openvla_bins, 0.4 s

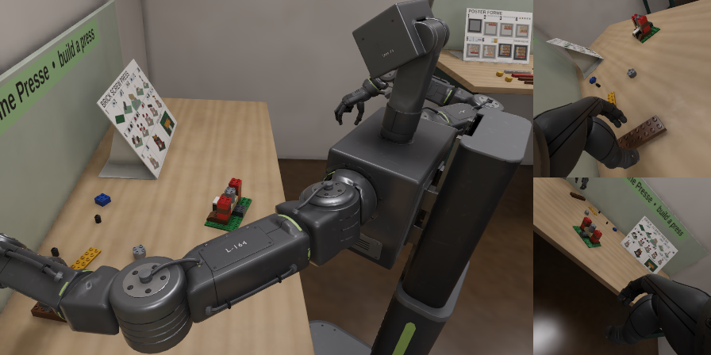R 275 -189 1273, -8 82 56, -100 -7 -4, 40, tips 13 13 105, 20 65 105, 5 65 105, -9 34 55, -18 33 50. L -419 234 752, -7 88 46, -2 46 -89, 44, tips 12 -11 104, 20 -67 105, 6 -68 105, -9 -34 56, -18 -33 50. Base. Camera 737, 8 -83 -56

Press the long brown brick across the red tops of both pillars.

128 128 128 128 128 128 126 128 128 128 128 128 128 128 128 128 128 128 128 128 128 128 118 136 139 125 140 137 138 128 128 128 128 128 128 128 128 128 128 128 128 128 128 128 128 128 128
